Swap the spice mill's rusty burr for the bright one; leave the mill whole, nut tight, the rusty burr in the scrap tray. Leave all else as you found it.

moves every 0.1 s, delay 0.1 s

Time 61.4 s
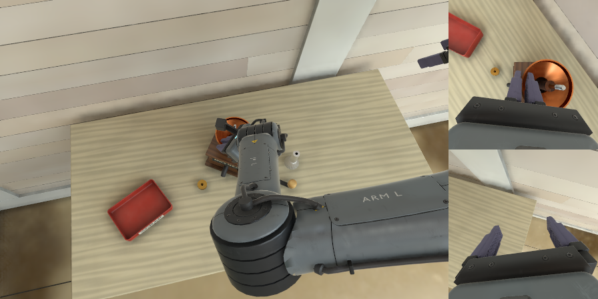C566 R656671403475587542579494560094e715638304 L499695341453583531555500584003e511587261

hold
hold
hold
hold
L500495500
L500485500
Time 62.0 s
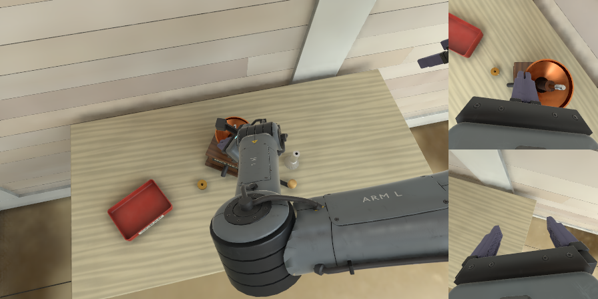C566 R656671403475587542579494560094e715638304 L499695341453583531555500584002e511587261

L499472501e497485492
L499459500
L499452500
L499450501
L491458507
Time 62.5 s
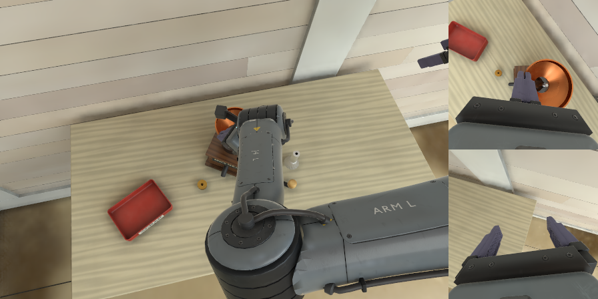C566 R656671403475587542579494560094e715638304 L499675340453583531555500584002e509577254

L478473516500501500500
L467491524
L462509528
L462522529501501500500e497508527
L464529527
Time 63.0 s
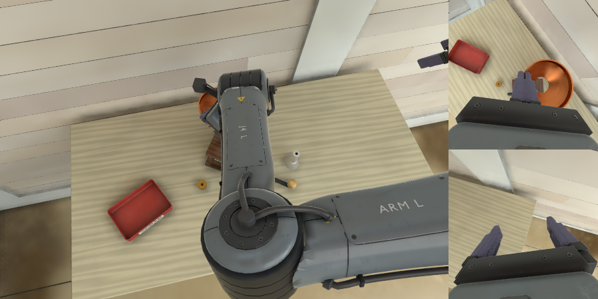C566 R656671403475587542579494560094e715638304 L484669352454583531556500583002e508578263

L466533524501502501500
L471539521
L476544518501501500500
L481548515501502500500
L487551510
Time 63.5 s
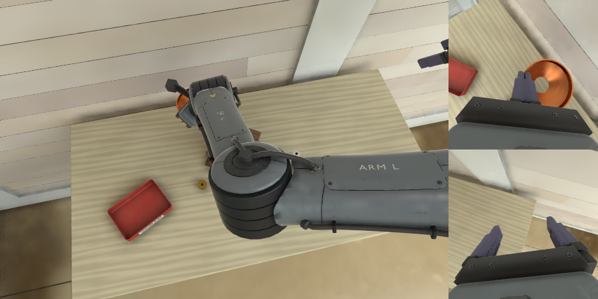C566 R656671403475587542579494560094e716638304 L468691364455583532558500582002e512590282

L492553506
L496550503500501500500
L499545501
L500534500
L501521499
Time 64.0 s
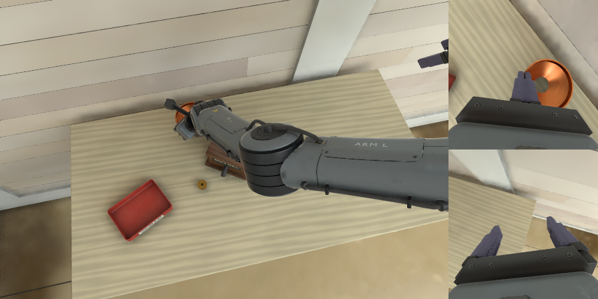C566 R656671403475587542579494560094e716638304 L464717367455583533559500581002e524608297

L500510499
L500504499
L500501499500501500500
hold
L500501499500500500500
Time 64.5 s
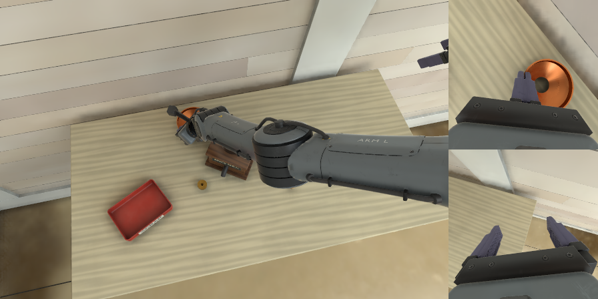C566 R656671403475587542579494560094e715638304 L464721367455583534560500580002e526610298

hold
hold
L500501500499500500534
hold
hold
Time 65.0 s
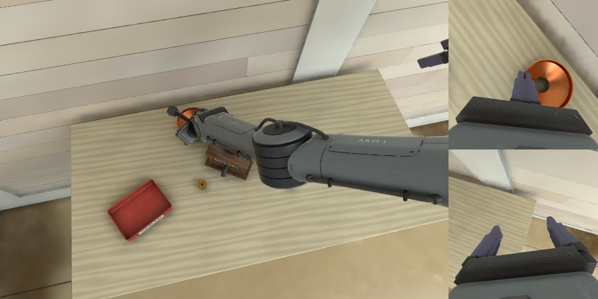C566 R656671403475587542579494560094e715638304 L464721366455583534560500580002e526610299

hold
hold
hold
hold
hold
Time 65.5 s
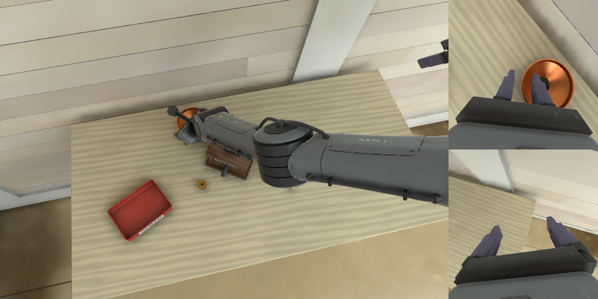C566 R656671403475587542579494560094e715638304 L464722366455583533560500580036e526610299

L501493500
L502480500
L506469497501501500500
L516462494501502501500e473467466
L526461492501503501500e477467465
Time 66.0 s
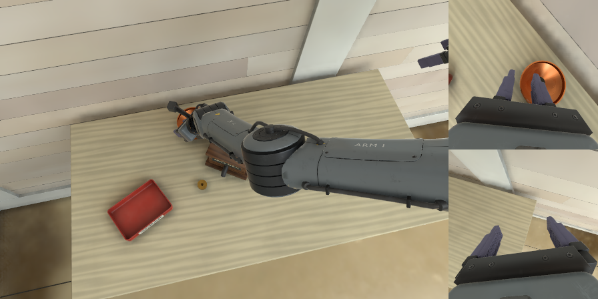C566 R656671403475587542579494560094e715638304 L467711365455582535561500580036e516599288

L531462492501503501500
L532463490501503501500
L533464490501504501500
L534466490501504501500
L535467490501503501500
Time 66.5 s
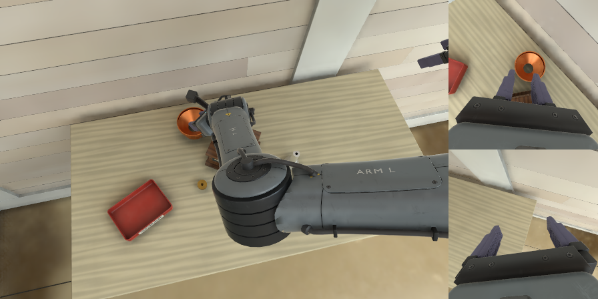C566 R656671403475587542579494560094e715638304 L484690360455580539566500576036e510586270

L536468490501503501500
L537469489501503501500
L532478490501503500500
L523494493501502500500
L515504496
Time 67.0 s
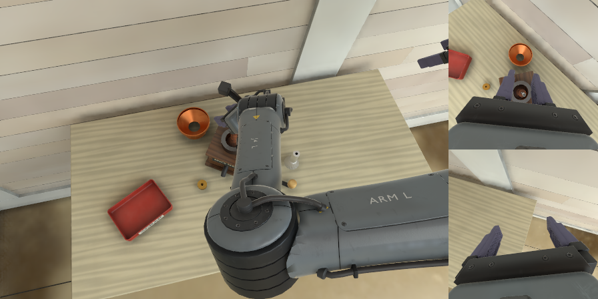C566 R656671403475587542579494560094e715638304 L503675354456579543570499572036e509581259

L509504498
L504501500
hold
hold
hold
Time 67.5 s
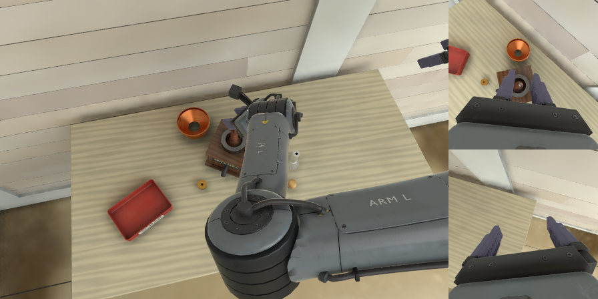C566 R656671403475587542579494560094e715638304 L506676353456579544570499572036e509582260

L499512500500501501500
L499525500e501509510
L501534499e501511514
L500537500500500500500e503516514
L500534499e504517512
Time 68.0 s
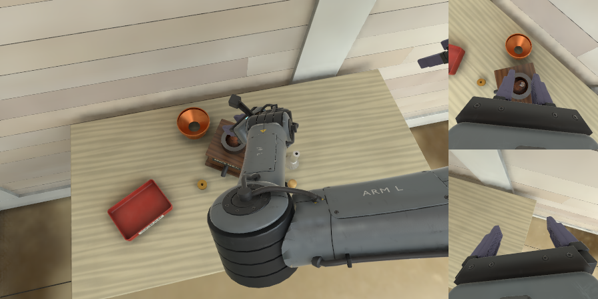C566 R656671403475587542579494560094e715638304 L506690353456578544570500571036e510587265

L501526499
L500515500
L499506500
hold
hold
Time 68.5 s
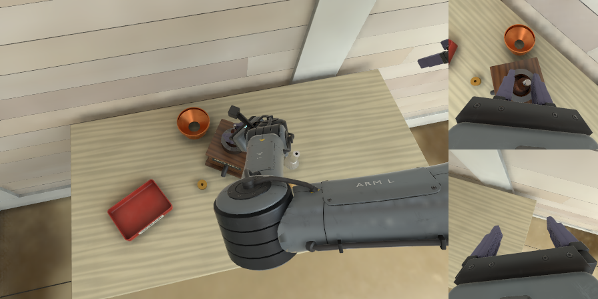C566 R656671403475587542579494560094e715638304 L506698353456578544570500571036e511591268

L501500500
hold
L500500500500500500464
hold
hold
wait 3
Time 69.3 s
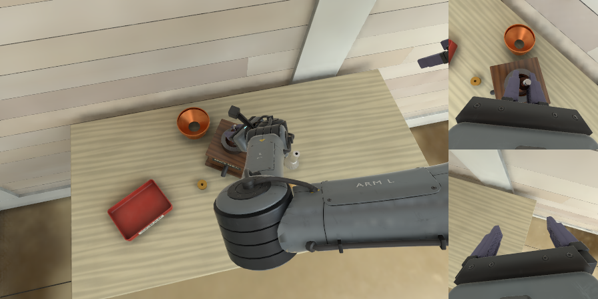C566 R656671403475587542579494560094e715638304 L506698353456578544570500571020e511591268

L500499500
L500493500
L500483500
L499472500
L500464500
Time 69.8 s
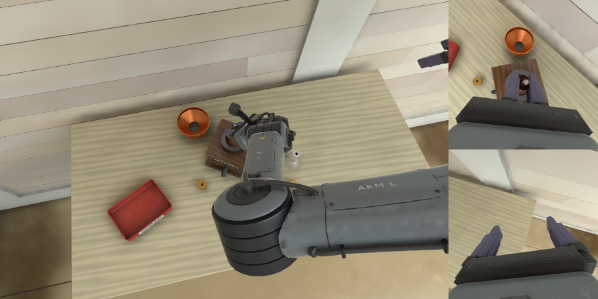C566 R656671403475587542579494560094e715638304 L506691353456578544570500571020e510588265

L500460500
L500458501
L500457501
L497460498
L483474489500497500500
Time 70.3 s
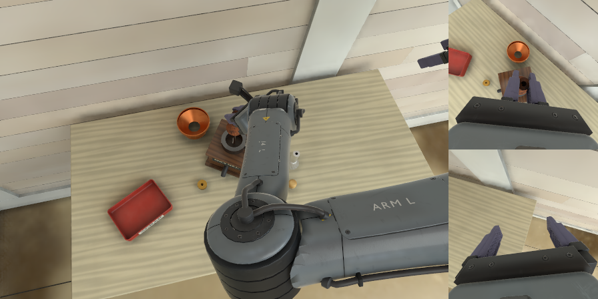C566 R656671403475587542579494560094e715638304 L506668353456578544570500571020e509578257

L469491480500494500500
L461506475500493500500
L459516472500492500500e503494486
L459520472500491500500
L459521473500491500500
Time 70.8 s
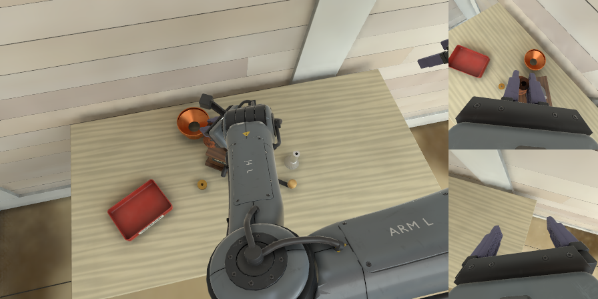C566 R656671403475587542579494560094e715639304 L485671340450578537560500580020e511575248

L460523472500490500500
L460523472500490501500
L461523473500490501500
L461523473500490500500
L461523473500490500500
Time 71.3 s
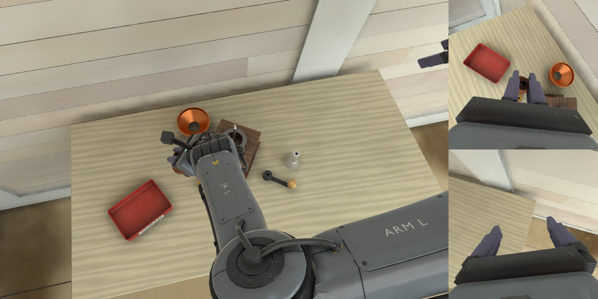C566 R656671403475587542579494560094e715639304 L462685324444578527543500590020e511578248

L461524473500491500500
L462525473500491500500
L462525473500491500500
L463526474500491500500e500518521
L465527476500492501500e502521525
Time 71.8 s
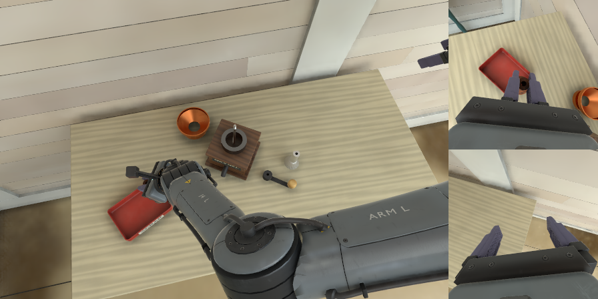C566 R656671403475587542579494560094e715639304 L441699309441579517527500596020e511587256

L473524482500494501500
L483521487499496500500
L491513493500497500500
L496505498
L498501499
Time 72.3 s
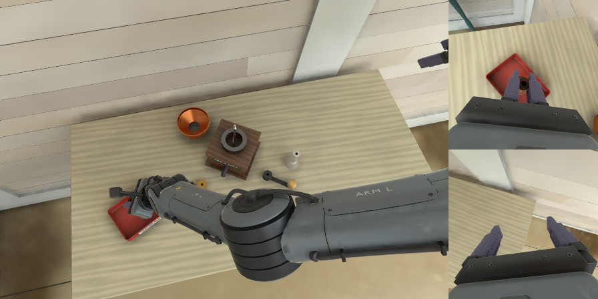C566 R656671403475587542579494560094e715638304 L432708303439578512520500598020e513596265

hold
hold
L500515500499500500500
L500528500
L502526502
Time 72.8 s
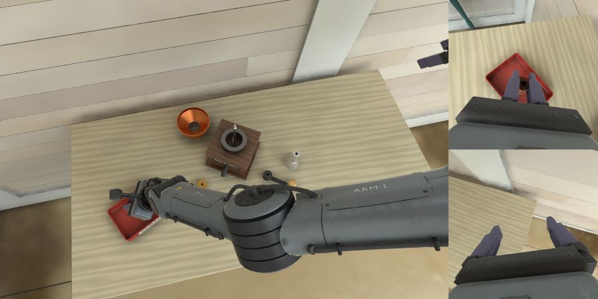C566 R656671403475587542580494560094e715638304 L431715303439578512520501598020e516602270

L501517500
L499509499
L499505499
L500502500
hold
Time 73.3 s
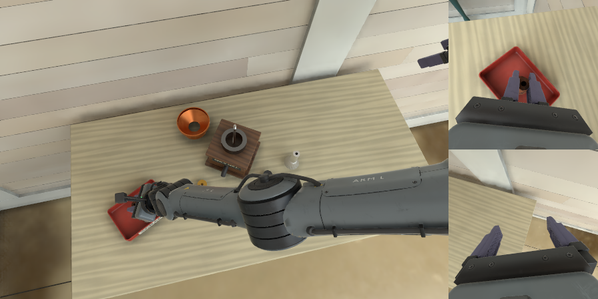C566 R656671403475587542579494560094e715638304 L431720303439578512520500598020e520608274

hold
L501502500499500500516
hold
hold
L501502500500500500500
hold
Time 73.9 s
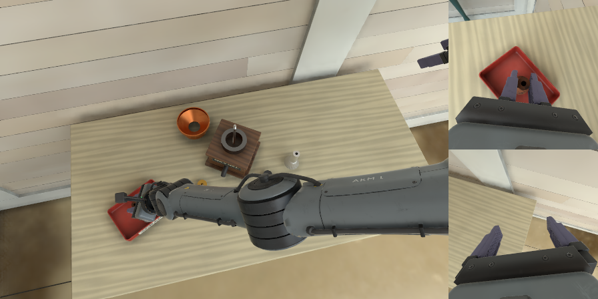C566 R656671403475587542579494560094e715638304 L431720303439578512520500598036e520609275

hold
L500497500
L500484500
L503471501500501500500
L520473507500504499500
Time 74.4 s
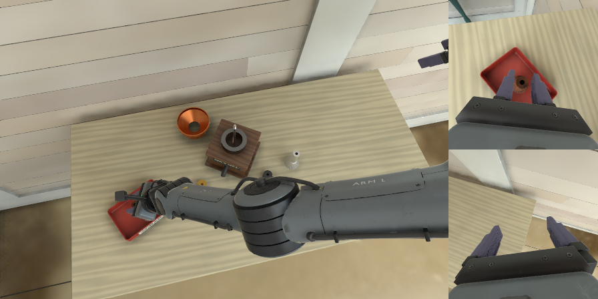C566 R656671403475587542579494560094e715638304 L432714303439578512520501598036e515601268

L542484514499508499500
L554492519499510499500
L555495519499510498500
L554496519499511498500
L554496519500512499500e498489491
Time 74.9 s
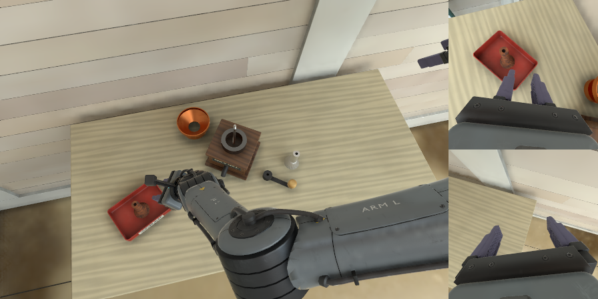C566 R656671403475587542579494560094e715638304 L459708312444580521537502593036e512589255

L554497519500512498500e499493493
L553496519499512498500e500496494
L554497519499513499500e500498497
L554497519499513499500
L554498518499513498500
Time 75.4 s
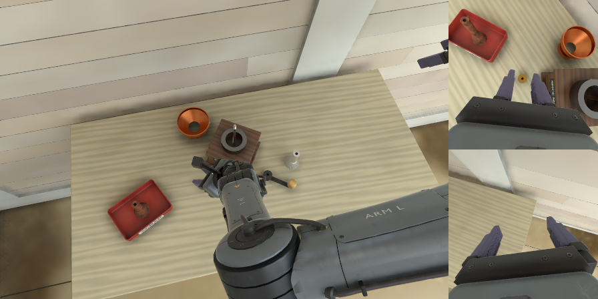C566 R656671403475587542579494560094e715639304 L489706323452582532558502581036e512587253

L554498518499513498500
L554498519499513498500
L555499519500513498500
L555499518500513499500e500508514
L554499517499512499500
